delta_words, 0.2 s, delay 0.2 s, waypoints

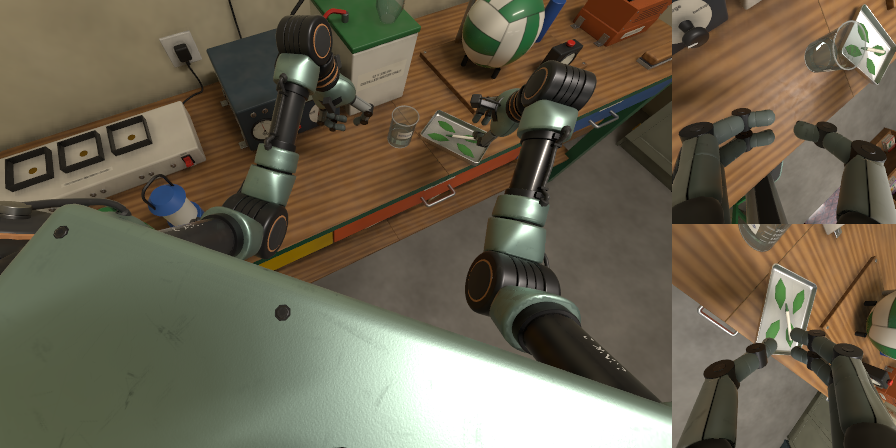R 340 524 493, -1 87 50, 25 -48 84, 14, tips 0 -16 146, 12 15 147, -12 15 147. L 34 521 495, 37 92 11, 92 -34 -20, 18, tips 0 18 129, 12 -17 131, -12 -17 131. Camera 660, 0 91 42, 100 0 0

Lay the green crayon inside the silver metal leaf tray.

done
